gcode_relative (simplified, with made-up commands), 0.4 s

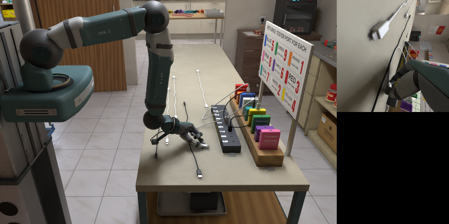R 543 163 13, 73 -30 -62, 38 92 0, 3, tips 15 34 125, 16 59 125, 7 45 64. Base. Camera 441 -782 639, -3 89 -45, 100 2 -1

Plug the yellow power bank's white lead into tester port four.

G91 G1 X5.6 Y37.2 Z69.5 A11.4 B12.1 C-6.7 S0.0
M100 (thumb) -1.1 -1.3 0.1
